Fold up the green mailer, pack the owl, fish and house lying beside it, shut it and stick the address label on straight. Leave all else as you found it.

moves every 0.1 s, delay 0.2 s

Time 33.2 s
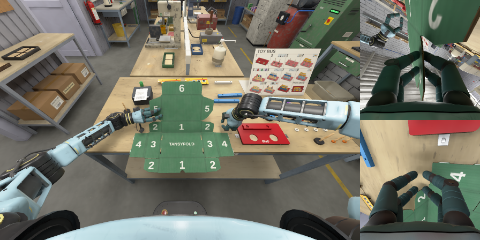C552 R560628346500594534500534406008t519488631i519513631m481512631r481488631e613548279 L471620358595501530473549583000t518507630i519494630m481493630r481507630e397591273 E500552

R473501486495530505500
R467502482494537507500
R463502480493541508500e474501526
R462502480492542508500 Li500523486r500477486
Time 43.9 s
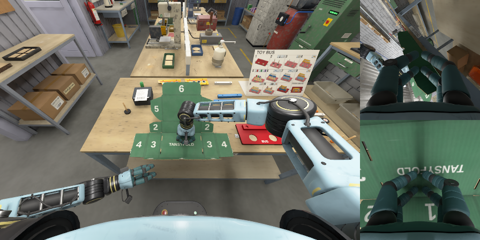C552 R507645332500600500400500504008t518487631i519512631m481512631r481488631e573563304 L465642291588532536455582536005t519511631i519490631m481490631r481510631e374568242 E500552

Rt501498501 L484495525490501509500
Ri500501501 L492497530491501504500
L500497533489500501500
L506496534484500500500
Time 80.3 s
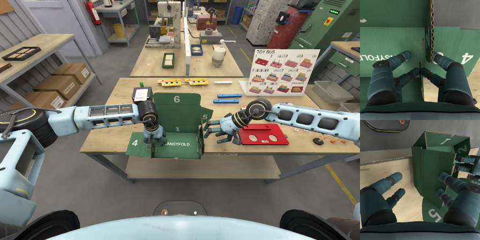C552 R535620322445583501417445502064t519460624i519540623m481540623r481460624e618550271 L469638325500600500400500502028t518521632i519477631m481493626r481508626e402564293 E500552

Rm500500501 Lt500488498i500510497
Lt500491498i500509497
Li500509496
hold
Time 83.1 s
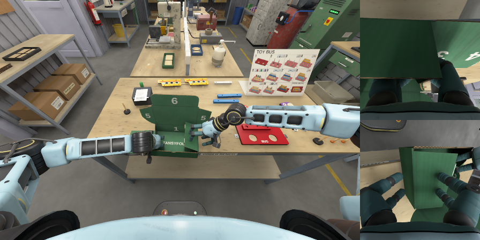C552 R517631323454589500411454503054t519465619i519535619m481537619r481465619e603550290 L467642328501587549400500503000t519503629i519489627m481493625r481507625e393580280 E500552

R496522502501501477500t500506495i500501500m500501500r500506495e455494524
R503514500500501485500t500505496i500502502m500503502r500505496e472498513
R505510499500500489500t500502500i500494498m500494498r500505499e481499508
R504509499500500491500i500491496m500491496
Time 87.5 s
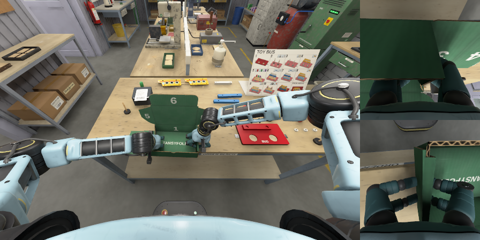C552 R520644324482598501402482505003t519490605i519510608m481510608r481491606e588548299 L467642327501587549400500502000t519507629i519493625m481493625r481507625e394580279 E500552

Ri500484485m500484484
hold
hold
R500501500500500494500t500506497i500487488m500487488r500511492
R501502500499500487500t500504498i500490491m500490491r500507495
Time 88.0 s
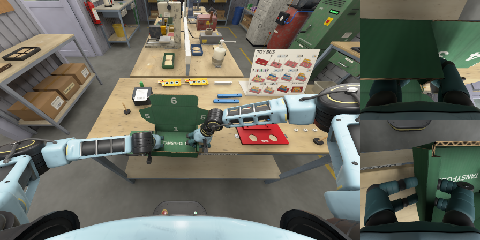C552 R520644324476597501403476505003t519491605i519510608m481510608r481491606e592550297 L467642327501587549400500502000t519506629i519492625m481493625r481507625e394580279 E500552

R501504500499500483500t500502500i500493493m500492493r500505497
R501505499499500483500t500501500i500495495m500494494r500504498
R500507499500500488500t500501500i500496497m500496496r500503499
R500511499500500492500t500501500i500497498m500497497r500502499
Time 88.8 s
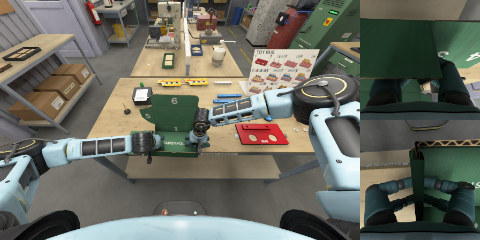C552 R520647324500600500400500505005t519489607i519509606m481510605r481489606e580548303 L467642328501587549400500502000t519506629i519492625m481493625r481507625e394580280 E500552

R500512499t500501500
R500512499
Ri500499501r500502500
Rm500499500
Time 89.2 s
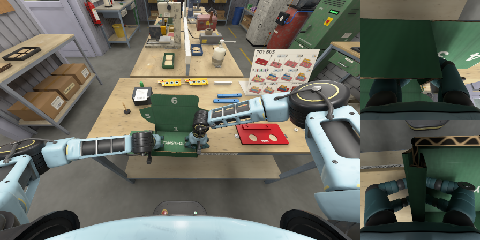C552 R520650324500600501400500505005t519489607i519510606m481510606r481489606e580552303 L467642328501587549400500502000t519506629i519492625m481493625r481507625e394580280 E500552

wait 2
R500510498
R500511498
R500512498
R500513499
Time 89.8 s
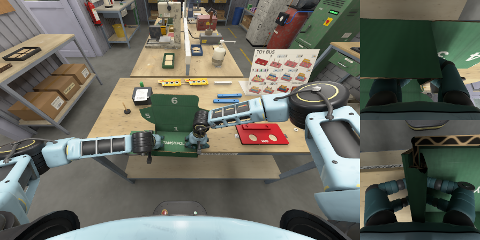C552 R520650325500600501400500505005t519488607i519510607m481510606r481489606e580552303 L467642328501587549400500502000t519506629i519492625m481493625r481507625e394580280 E500552

hold
R500514498
hold
hold
R501508498i500498499m500498500r500503499
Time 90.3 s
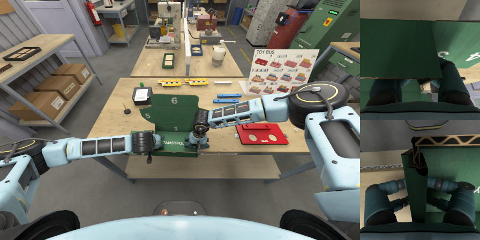C552 R520650325500600501400500505005t519488607i519510607m481510606r481489606e580553304 L467642328501587549400500502000t519506629i519492625m481493625r481507625e394580281 E500552

R501503498t500504498i500494496m500495497r500506497
R502500499t500505497i500492495m500493496r500508495
R502499499
R502499499
Rm500493495
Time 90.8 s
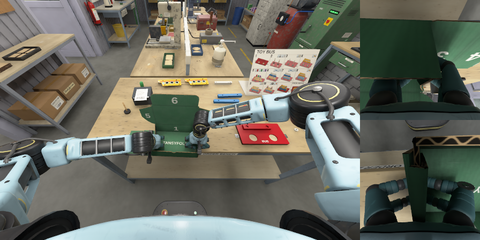C552 R521650324500600500400500505004t519489607i519510607m481510606r481489606e581552303 L467642327501587549400500502000t519506629i519492625m481493625r481507625e394580280 E500552

R502501498
R502504498i500492494
R502506498
R502507498
R502509498
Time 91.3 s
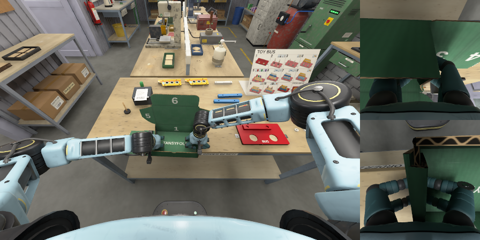C552 R521650324500600500400500505004t519489607i519510607m481510606r481490606e581552302 L467642327501587549400500502000t519506629i519492625m481493625r481507625e395580280 E500552

R502510498
hold
hold
R502504498t500503498i500495496m500495497r500505497
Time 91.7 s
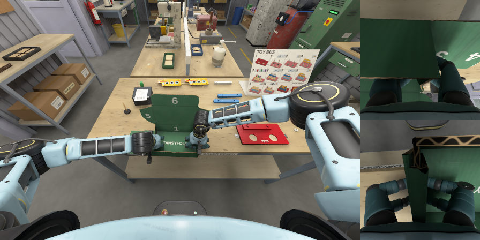C552 R521650324500600501400500505004t519489607i519509606m481510606r481490606e581553303 L467642327501587549400500502000t519506629i519492625m481493625r481507625e395580280 E500552

R501498498t500501499i500498499m500498499r500502499
R500494499t500499500i500501500m500501500r500499500
R499492499t500497500i500503500m500503500r500497500
R498492499t500495499i500505499m500505499r500495499
Rt500491501i500509501m500509501r500491501
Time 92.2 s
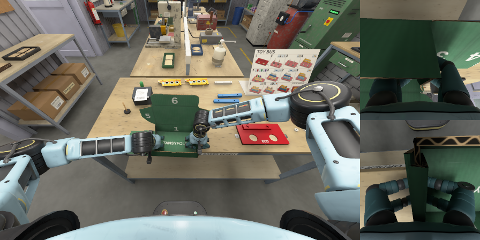C552 R521649324500600500400500505006t519489607i519511607m481511607r481489607e581552302 L467642327501587549400500502000t519506629i519492625m481493625r481507625e394580280 E500552

Rt500493502i500510501m500509502
Ri500509501m500508502r500495502
R500500499i500506501m500506502
Ri500501501
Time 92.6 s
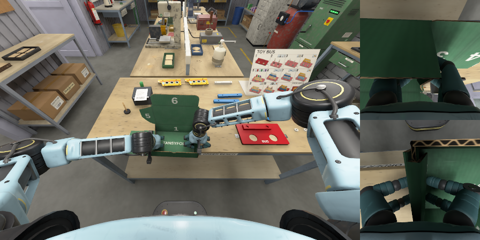C552 R520647324500600500400500505022t519481608i519519608m481519607r481481607e581551302 L467642327501587549400500502000t519506629i519492625m481493625r481507625e394580280 E500552

Ri500498501
Ri500497500
Ri500497500m500498500
Ri500497500m500497500
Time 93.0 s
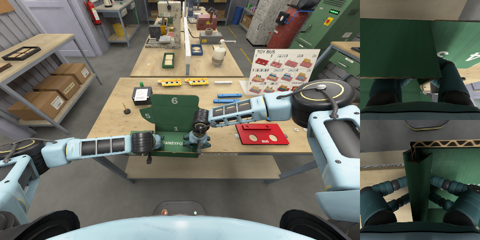C552 R520647324500600500400500505028t519479609i519523609m481524609r481479609e581551302 L467642327501587549400500502000t519506629i519492625m481493625r481507625e394580280 E500552

R501501500m500497500
hold
hold
Rm500499500
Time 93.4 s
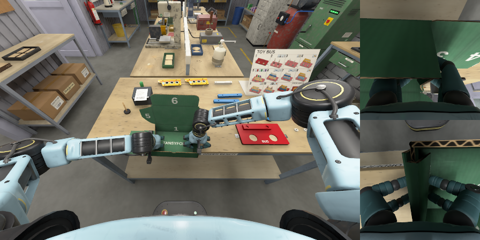C552 R520647324500600500400500505025t519479609i519521609m481522609r481479609e581551302 L467642327501587549400500502000t519506629i519492625m481493625r481507625e394580280 E500552

hold
hold
R501497499500500503500t500505501m500495500r500504501
R502494499500500506500
R502493499500500509500t500505500m500500499r500505500
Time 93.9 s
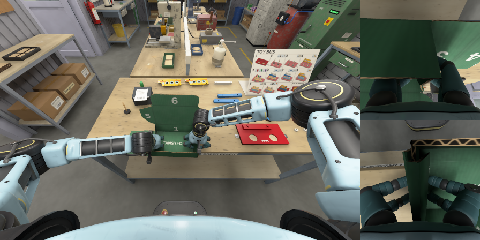C552 R520647324500600500400500505025t519479609i519520609m481521609r481479609e581551302 L467642327501587549400500502000t519506629i519492625m481493625r481507625e394580280 E500552

R501493499500500511500t500505500m500501500r500505500
R500495500501500511500t500505500m500501499r500505500
R500497500501500509500t500505500r500505500
R500499500501500506500t500505500r500505500
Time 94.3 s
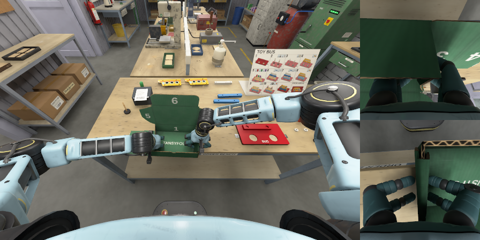C552 R521646324491600500400491505019t519485609i519520609m481520610r481484609e586551300 L467642327501587549400500502000t519506629i519492625m481493625r481507625e394580280 E500552

R500499499t500500499r500505500
Ri500500499r500503500
Rt500506495i500490494m500491494r500507494
Rt500511492i500482488m500483488r500514487
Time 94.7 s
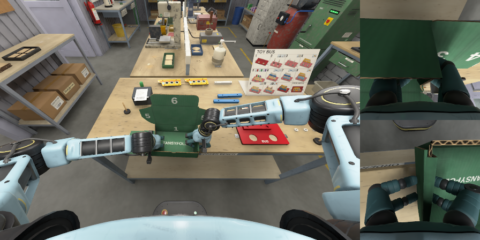C552 R520645324483599501402483505015t519489610i519521610m481521610r481489609e590552298 L467642327501587549400500502000t519506629i519492625m481493625r481507625e394580280 E500552

Rt500514489i500479483m500479483r500518482
Rt500509493i500485488m500485489r500514487
R499500500500500499500t500508495i500487491m500488492r500512491
R499501500499500494500t500505497i500491494m500491495r500509494
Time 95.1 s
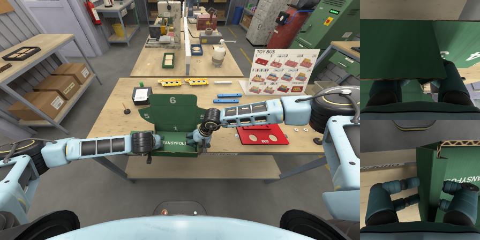C552 R520645324483599501402483505004t519494605i519514606m481514606r481494605e590552298 L467642327501587549400500502000t519506629i519492625m481493625r481507625e394580280 E500552

R499503500499500489500t500504498i500493496m500494497r500507496e479494510
R499506499499500486500t500503499i500495497m500496498r500505497
R499508499500500486500i500496498m500497499r500504498
R500510499500500488500t500502499i500497499m500498500r500503498
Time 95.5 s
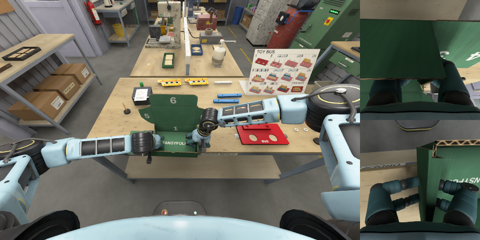C552 R520645324489599500401489505004t519494606i519514606m481514606r481494606e587551300 L467642327501587549400500502000t519506629i519492625m481493625r481507625e394580280 E500552

R501513499500500491500i500498499m500499500
R501516499499500494500
R501517499
R500515500t500501500i500498500r500502499
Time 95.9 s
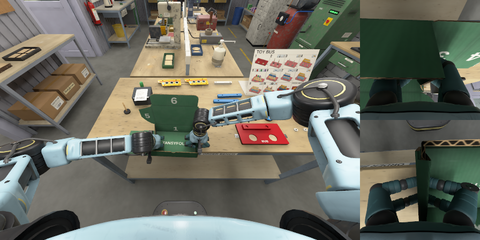C552 R521647324503600500400503505004t519493606i519514606m481514606r481493606e580550303 L467642328501587549400500502000t519506629i519492625m481493625r481507625e394580280 E500552

R500513500
R500513499i500499500m500499500r500502500
R500514499
hold
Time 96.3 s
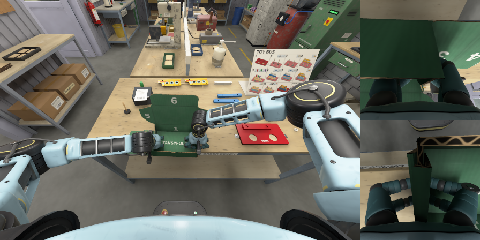C552 R521650324505600500400505505005t519493606i519514605m481514606r481493605e578552304 L467642328501587549400500502000t519506629i519492625m481493625r481508625e394580280 E500552

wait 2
Rr500502500
R500514499
R500515499
hold
R500516499
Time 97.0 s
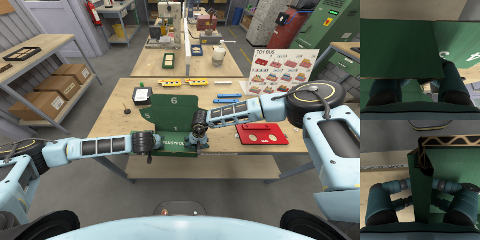C552 R521650325504600500400504505005t519493606i519514605m481515606r481493605e579552304 L467642328501587549400500502000t519506629i519492625m481493625r481508625e394580281 E500552

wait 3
R500510499t500502499i500497499m500497499r500504499
R500505499
R500500499500500497500t500503499
R500497499500500496500
R500496499500500491500r500504498
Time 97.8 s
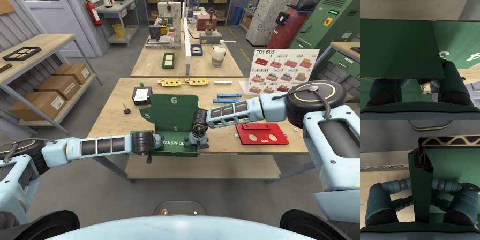C552 R521650324504600500400504505005t519493606i519514606m481515606r481493606e579552303 L467642328501587549400500502000t519506629i519492625m481493625r481507625e394580280 E500552

R500497499499500487500i500496498
R500502499500500489500m500496497
R500507499500500493500
R500509499
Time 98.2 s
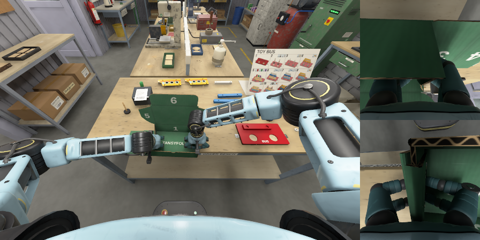C552 R522649324515599499401515505005t519493607i519514606m481515606r481493607e574551304 L467642327501587549400500502000t519506629i519492625m481493625r481507625e394580280 E500552

R500511499m500497499
R500513499i500497499r500504497
R500514499
R500515499
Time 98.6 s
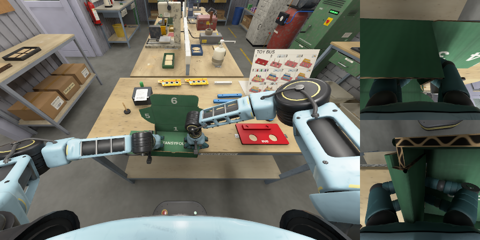C552 R522650324517599500402517505004t519493606i519513604m481514605r481493606e572552305 L467642328501587549400500502000t519506629i519492625m481493625r481508625e394580280 E500552

R500515499
R501515499
R501515499
hold
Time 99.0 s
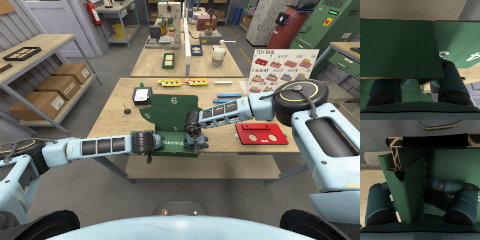C552 R522651325517598500402517505004t519492606i519513604m481513604r481492605e572553306 L467642328501587549400500502000t519506629i519492625m481493625r481508625e394580281 E500552

hold
R500509499499500501500t500502500i500500502m500500501r500503500
R500505499499500502500i500501503m500501502r500502500
R500501499500500504500t500501500i500502503m500502502r500502501
R500499499500500505500t500501500m500502502r500501500
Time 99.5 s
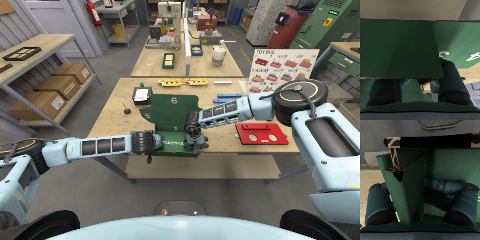C552 R522650324517599499402517505005t519492607i519513604m481513605r481492606e572553306 L467642328501587549400500502000t519506629i519492625m481493625r481508625e394580280 E500552

Ri500502501r500501500
R500501499500500503500m500502501
R500504499r500501500
R500507499
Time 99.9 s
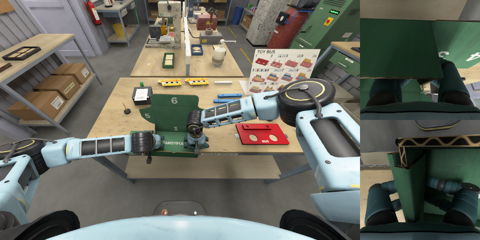C552 R522650324513599499401513505008t519491608i519515606m481515607r481491607e574552304 L467642327501587549400500502000t519506629i519492625m481493625r481507625e394580280 E500552

R500510499t500501500
R501512499i500500501
R501514499i500501502
R501515499m500502502
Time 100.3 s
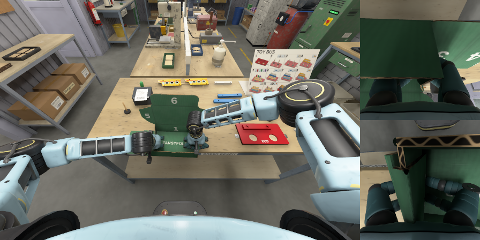C552 R521650324513599500401513505008t519491608i519515606m481516606r481490607e574552305 L467642327501587549400500502000t519506629i519492625m481493625r481507625e394580280 E500552

R502516499
R502516499
hold
hold
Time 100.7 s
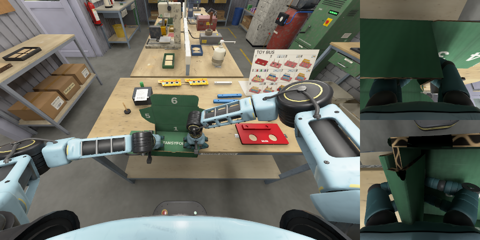C552 R521651325513599500401513505008t519490609i519514605m481515605r481490607e574553306 L467642328501587549400500502000t519506629i519492625m481493625r481508625e395580281 E500552

R502516499
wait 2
R503510499i500502502m500502502r500503499
R503504499500500503500t500503498
R503499500
R503494500500500504500i500501502
R504494499
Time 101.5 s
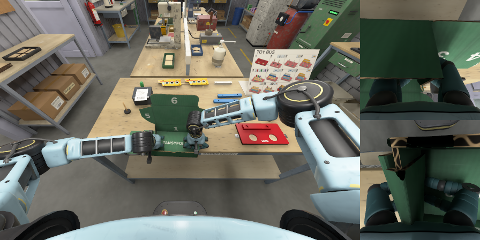C552 R521650324512599500401512505009t519490609i519515606m481515606r481490608e575552305 L467642328501587549400500502000t519506629i519492625m481493625r481507625e395580280 E500552

R504496499
R503501499t500502500i500497499m500498500r500503499
R502505499t500502500i500498499
R502508499
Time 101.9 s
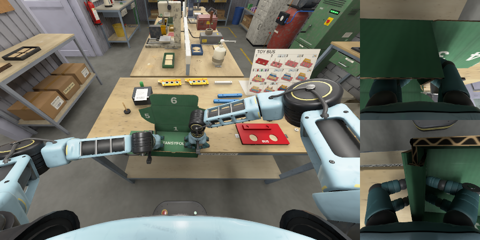C552 R522649324509600500401509505008t519492607i519517608m481517607r481492607e577552303 L467642327501587549400500502000t519506629i519492625m481493625r481507625e394580280 E500552

R502509499i500498499e497502501
R503511499r500501500
R503513499
R503515499
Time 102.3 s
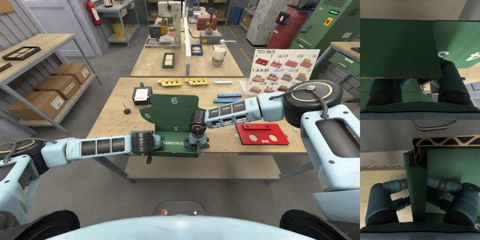C552 R522650324509600500400509505006t519493608i519516607m481516607r481493607e577552304 L467642327501587549400500502000t519506629i519492625m481493625r481507625e395580280 E500552

R504517499e499515500
R504517499e501519499
R504518499e501517499
Re500516499
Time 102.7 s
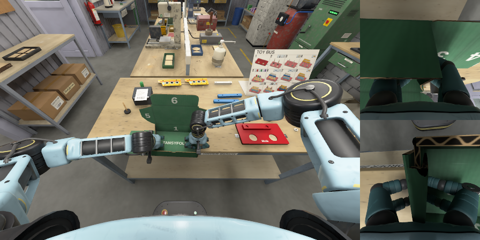C552 R522650325508600500400508505006t519493608i519515607m481516607r481493607e578553304 L467642328501587549400500502000t519506629i519492625m481493625r481508625e395580281 E500552

hold
hold
hold
hold
